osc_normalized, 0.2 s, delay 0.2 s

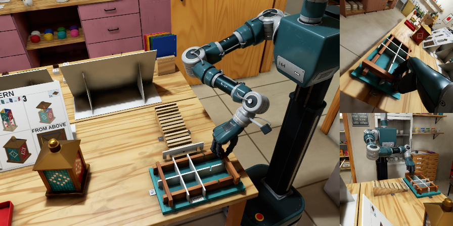R 446 109 77, 2 3 -100, 99 -16 1, 7, tips 14 35 124, 23 57 126, 6 58 125, -10 43 56, -22 42 51. Base. Camera 905 638 849, -33 -69 -64, -89 45 -3

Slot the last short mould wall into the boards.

[0.000, -0.001, -0.019, 0.007, -0.002, 0.000, 1.00, 0.000, 0.000, 0.000, 0.000, 0.000, 0.000, 0.000, 0.000, 0.000, 0.000, 0.000, 0.000, 0.000, 0.000, 0.000, 0.000, 0.000, 0.000]
